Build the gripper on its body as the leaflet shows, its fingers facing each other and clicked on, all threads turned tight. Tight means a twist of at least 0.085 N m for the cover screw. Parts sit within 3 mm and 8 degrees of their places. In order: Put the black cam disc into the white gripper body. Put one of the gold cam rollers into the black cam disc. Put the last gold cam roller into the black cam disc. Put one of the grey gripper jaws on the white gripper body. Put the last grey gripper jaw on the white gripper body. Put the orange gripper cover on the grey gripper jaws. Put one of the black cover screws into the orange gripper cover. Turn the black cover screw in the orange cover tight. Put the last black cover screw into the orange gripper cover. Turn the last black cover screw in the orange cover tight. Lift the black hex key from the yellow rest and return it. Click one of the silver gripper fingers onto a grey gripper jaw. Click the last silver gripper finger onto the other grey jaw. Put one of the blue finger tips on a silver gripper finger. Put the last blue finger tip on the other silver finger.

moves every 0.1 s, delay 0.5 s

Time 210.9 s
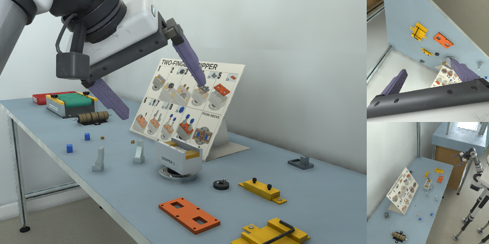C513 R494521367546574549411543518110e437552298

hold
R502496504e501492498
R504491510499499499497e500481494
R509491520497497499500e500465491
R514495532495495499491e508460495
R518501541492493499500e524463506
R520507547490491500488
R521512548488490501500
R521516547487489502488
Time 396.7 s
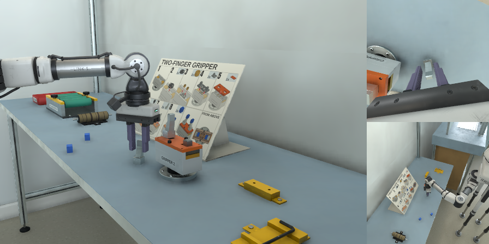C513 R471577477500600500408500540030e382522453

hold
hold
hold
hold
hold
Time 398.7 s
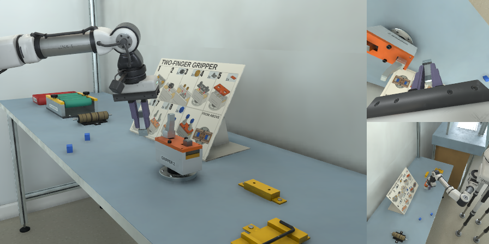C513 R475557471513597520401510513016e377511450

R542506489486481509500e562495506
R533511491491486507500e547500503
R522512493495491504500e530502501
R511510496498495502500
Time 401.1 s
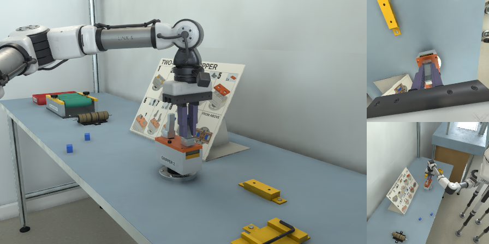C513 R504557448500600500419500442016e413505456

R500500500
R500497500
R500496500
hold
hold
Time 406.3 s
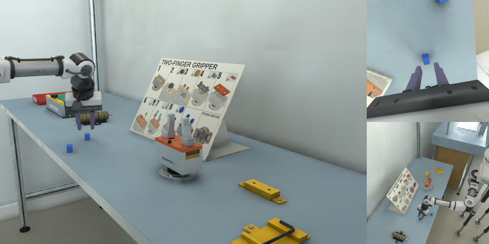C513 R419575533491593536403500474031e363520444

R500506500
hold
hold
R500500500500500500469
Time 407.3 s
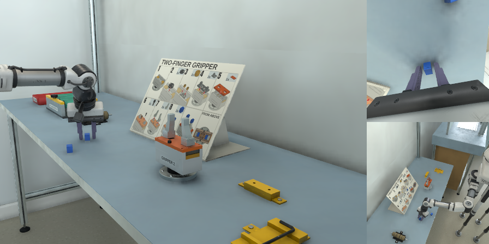C513 R420584533491593536403500474031e364524445

hold
R501490499499501500500
R502479498499503500500
R508466493500506499500
R515459487500508498500e495481495
R523456478499511496500e494479494
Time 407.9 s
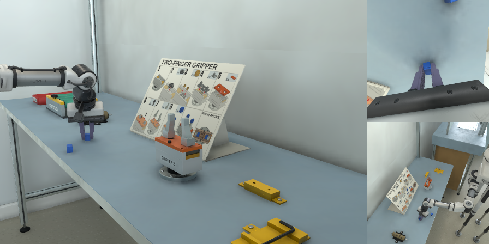C513 R420584534491593536403500474016e364524445

R530459471499514496500e493483493
R534464466499516497500e496486495
R537469464499516500500e500486497
R538473462499517502500e504484499
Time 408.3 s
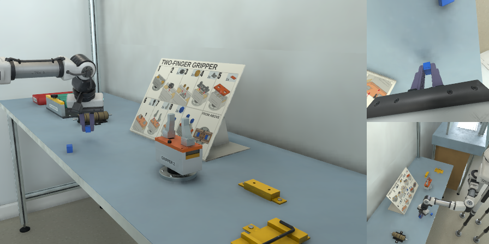C513 R422574532494593537402501480016e363521444

R540477460499518503500e509485502
R540479459499518503500e509486502
R541482459500518503500e512488504
R541483458500519503500e514489505
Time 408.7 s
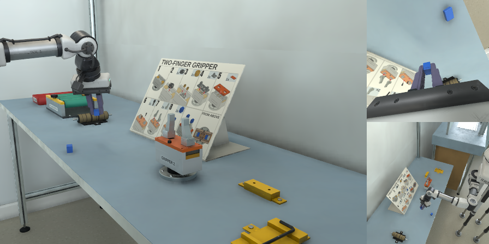C513 R434558520504593536400505499016e361513442

R542486458500519503500e518490507
R541487458500519502500e519490507
R542489457500519502500e522491508
R542490457500518502500e524493509
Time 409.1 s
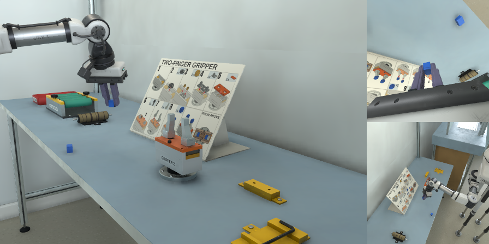C513 R450548503510594534403501524016e364507442

R542493456500517501500e527494509
R543494456499517499500e527496509
R543496456498516498500e528498509
R542498457498515496500e528501509
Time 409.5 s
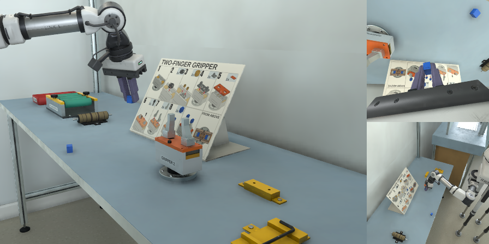C513 R465543488514594532411497546016e371502445

R540502459499513496500e527503508
R533506466500510496500e524504507
R525509475500506498500e520503505
R515508485500504499500
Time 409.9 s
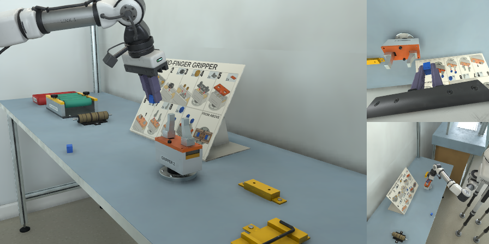C513 R485539468521594527428497569016e381500448

R507506492
R502504498
hold
R500501500
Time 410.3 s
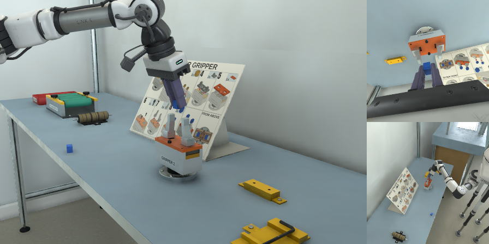C513 R499540455529593522439500579016e393500452

hold
hold
hold
R500503500501500500500
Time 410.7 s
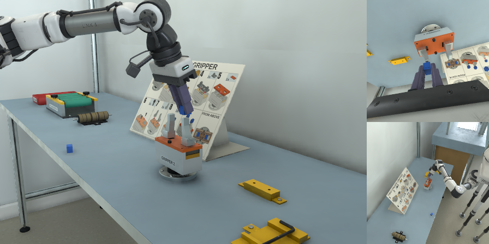C513 R503543450530593521442500581016e396501453

R499507500
R499509500
R500508500
R500508500
R500509500
R500509501
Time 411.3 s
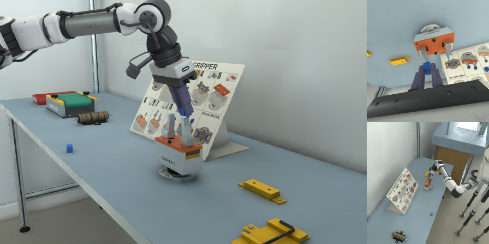C513 R503544450530593522442500581016e396501453

R500507500
R500503500
R500501500
hold
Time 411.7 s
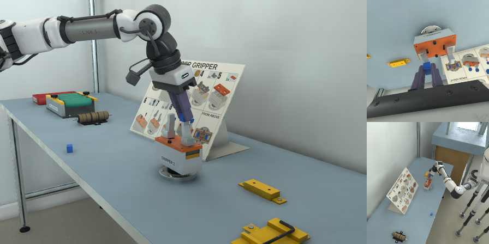C513 R503547450530593522442500581016e396503453

hold
R500501500500500500510
R500501500500500500506
hold
hold
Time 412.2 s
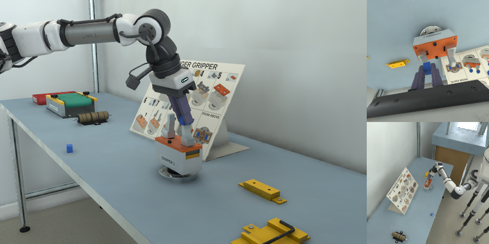C513 R503549450531593522442500581016e396504454

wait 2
R500495499
R500487499e501489497
R496480502500499500500e497488496
R487478508499497500500e489490495
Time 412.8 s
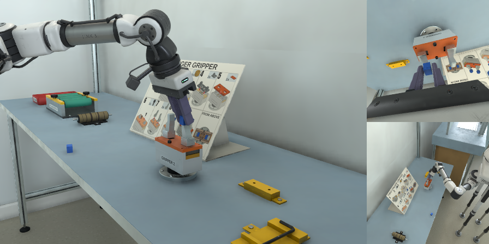C513 R503549450531593522442500581022e396504454

R476482515499493501500
R464488522499490502500
R456495527499487503503e466498490
R451499530499484504500e464497487
R450502530499482503504e464498486
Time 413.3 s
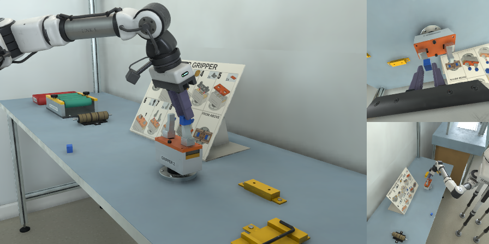C513 R502545450530593522441500581022e395501453

R451504529500480501500e464501485
R452506529500480499500e464504484
R452509529499479498500e465507483
R452511529498479498503e467508483
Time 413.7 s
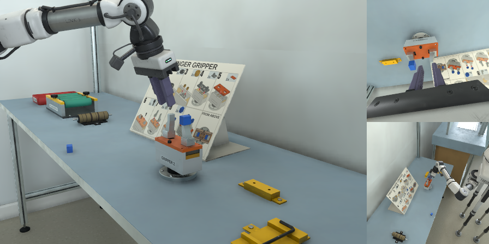C513 R491539457527593524433500575022e384500450

R452512529499478498500e470508483
R452513529499478498500e472508483
R453515528500478497500e474509483
R454518528500479498500
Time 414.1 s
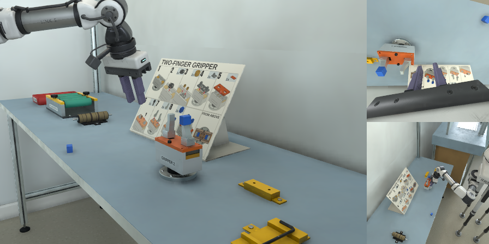C513 R469541470517594529414499552026e370500443

R454521527500480498500
R455525526500481500500
R457528524500481502500e488509491
R461532521500482504500e495505496
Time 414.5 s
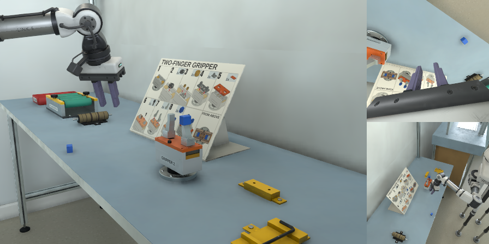C513 R449546482511594532403503523029e357504436

R466536519500484505500e497507499
R475536514501488504500
R485532508501492503500
R493523503501495501500
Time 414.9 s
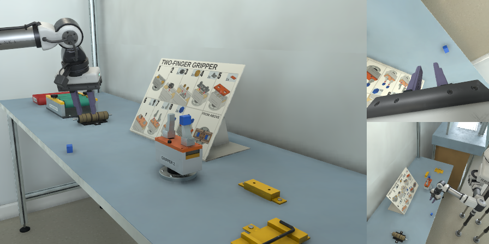C513 R432553492505594533400506498029e348509430

R498514501500497500500
R499506501
R500502500
hold
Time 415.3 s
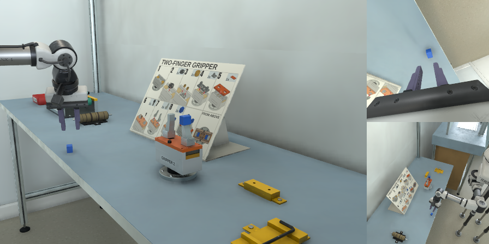C513 R416568501491594533404501472029e347513429

hold
hold
R501505500
R502511500
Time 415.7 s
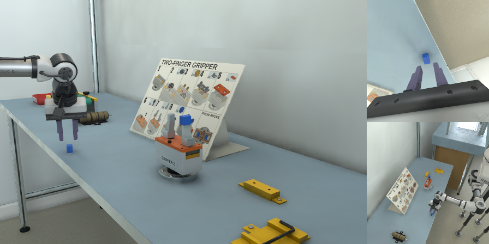C513 R414575502489594533405500468029e346516430

R502516499
R501517500
R500515500e499504500
R500511500
R500506500
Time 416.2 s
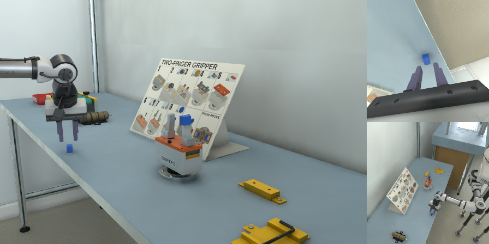C513 R414576502489594533405500468029e346517430

hold
hold
R500499500501500500471
hold
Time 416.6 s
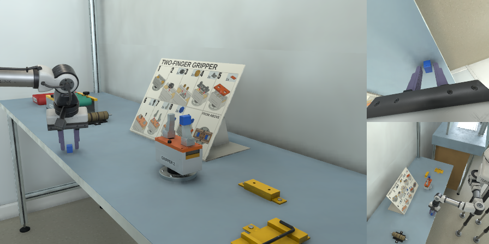C513 R415583501489594533405500468029e347520430

hold
hold
hold
hold
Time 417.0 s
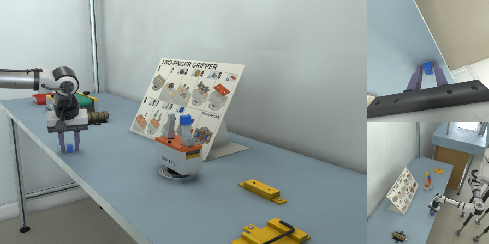C513 R415584501489594533405500468029e347520431

hold
hold
R500491500499502501500
R502480499499503501500
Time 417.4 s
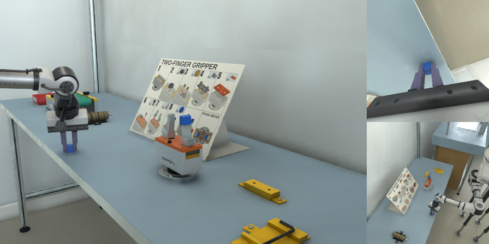C513 R415583501489594533405501468017e346520430

R508466496499507499500
R515458493499511497500
R524454489500516496500e500482496
R533456485500519496500e503483499
R540459482500521498500e509485505
R543464480500522501500e515485510
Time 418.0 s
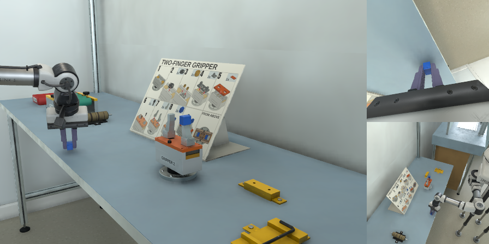C513 R415580501489594533405499470016e347518430

R546469478501523503500e519484513
R548474476501524504500e522485515
R550477475500525504500e526486517
R550480475500525504500e529488518
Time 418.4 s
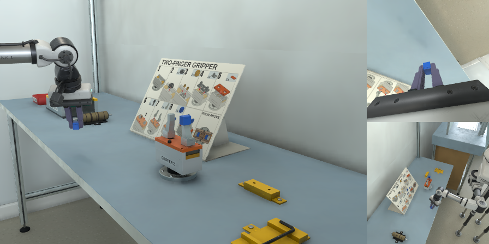C513 R424562497500594534401504490016e347511429

R551483475501524503500e531490518
R552486474501523502500e533493518
R553489473500523501500e535496518
R554491472498522499500e535499517
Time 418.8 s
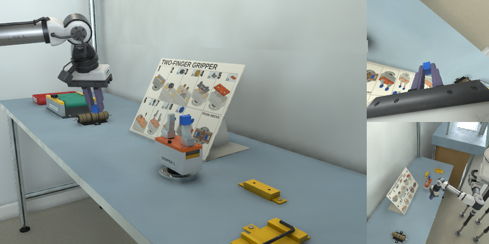C513 R443549488508594534403500522016e354505434

R553495473498520497500e534503516
R550500474498517496500e532506515
R541505479499513497500e527507512
R530509485500509498500e520505508
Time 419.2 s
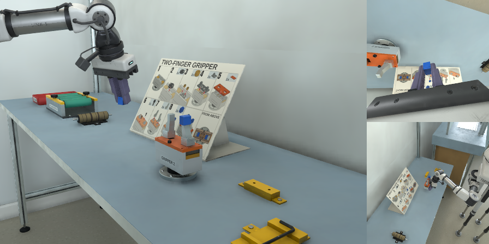C513 R464542478514594531416495554016e367501442

R517509492500505499500
R508507496
R502504499500501500500
R501502499
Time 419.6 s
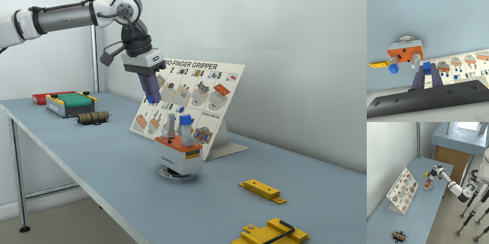C513 R485539467524594523435499576016e381501449

hold
hold
hold
R499503500
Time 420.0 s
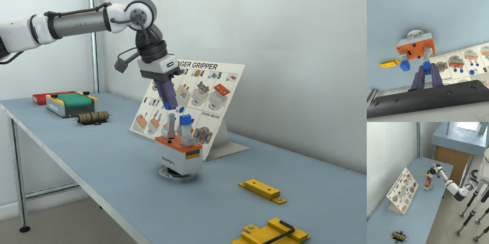C513 R494543463528594520441500581016e388503451

R499507500500500499500
R500509501
R500509501
R500508500
R499509500
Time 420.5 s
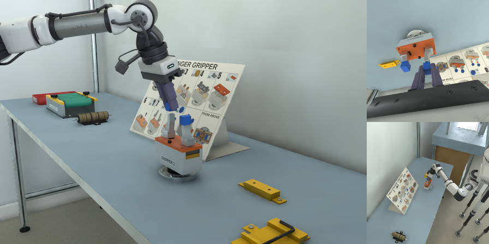C513 R494543463528594520442500581016e388503452

R500508500
R500507500
R500503500
hold
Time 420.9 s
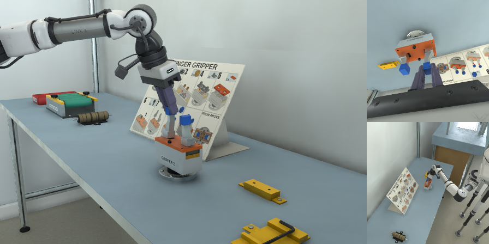C513 R494546463529594520442500581016e387505452

R500501500500500501500
hold
hold
R500501500500500500510
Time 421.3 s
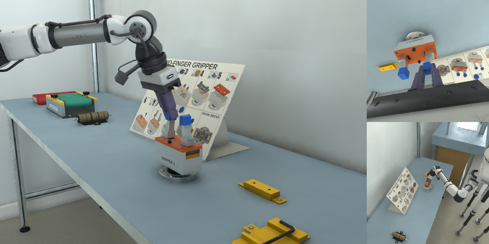C513 R494549463529594520442500581016e387507452

R500501500500500500506
hold
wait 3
R500495500
R500486500e500491498
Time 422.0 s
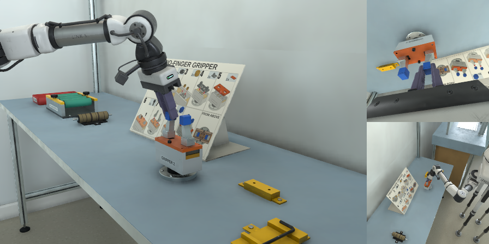C513 R494549463528594521442499581016e387506452

R499474499500500500521e500485496
R496464497e500483495
R491460493500500500533e496482493
R485461487e490482491
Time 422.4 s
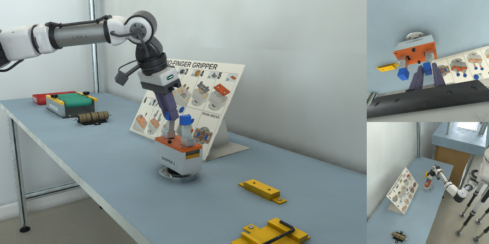C513 R494549463528594521442499581022e387507452

R483467486500500500538e488485491
R487476488e491490493
R493487493
R497495497
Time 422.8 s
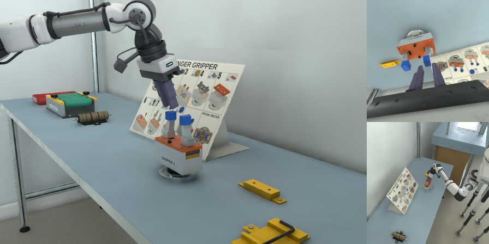C513 R493542462528594521442499581022e387502451

hold
hold
hold
hold
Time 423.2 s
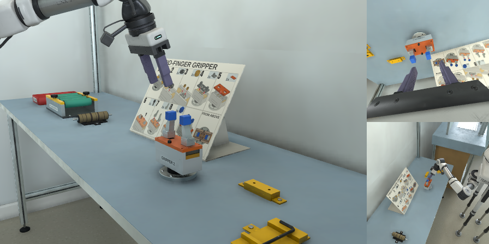C513 R487526457529593521442499581060e383496448

hold
hold
hold
hold
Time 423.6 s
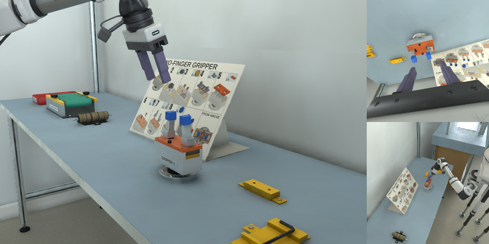C513 R486525456528594521442499581060e382495447

hold
hold
hold
hold
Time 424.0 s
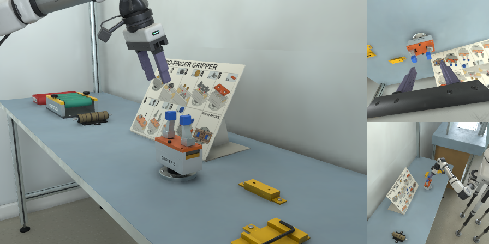C513 R486525457528594521442499581060e382495447

hold
hold
hold
hold
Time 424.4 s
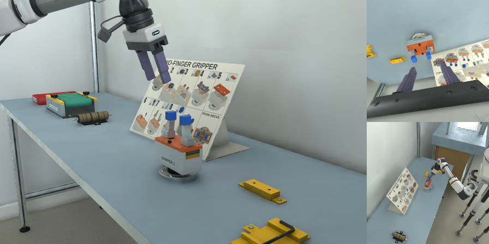C513 R486525457528594521442499581060e382495447

done
